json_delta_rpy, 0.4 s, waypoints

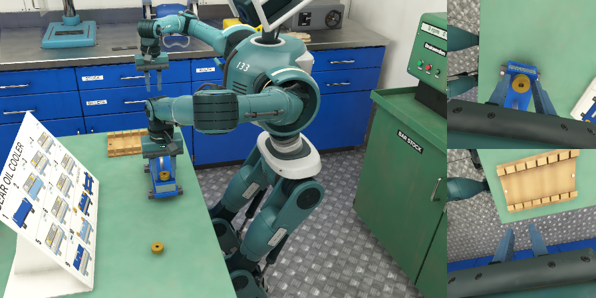R 349 -263 178, 0 0 -100, 100 1 0, 28. L 371 140 79, 0 0 -100, 100 -1 0, 41. Base. Camera 457 1102 750, -22 -82 -52, -97 25 2

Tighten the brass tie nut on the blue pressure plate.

{"right": {"position": {"x": -0.1, "y": 0.0, "z": 0.0}}, "left": {"position": {"x": -0.2, "y": 0.0, "z": -0.1}, "rotation": {"roll": 0.0, "pitch": 0.0, "yaw": 0.1}, "grip": 0.01}, "base": {"forward": -0.1, "left": 0.0, "turn_left": 0.0}}
